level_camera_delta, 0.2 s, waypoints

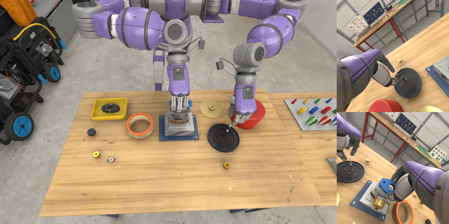R 49 449 368, 2 100 0, 5 0 -100, 38, tips 15 20 124, 21 73 125, 3 73 125, -13 68 122. L 238 495 332, -1 100 0, -5 0 100, 9, tips 15 -29 125, 15 -64 126, 6 -43 74, -10 -40 66. Base. Camera 631, 1 81 59, 100 -1 0

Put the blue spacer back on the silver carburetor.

R500506500500500500485t500517496i501491498m500494498r500498499 L500500500500500500501t500500500i499499500m500500501r500500501 B500500500
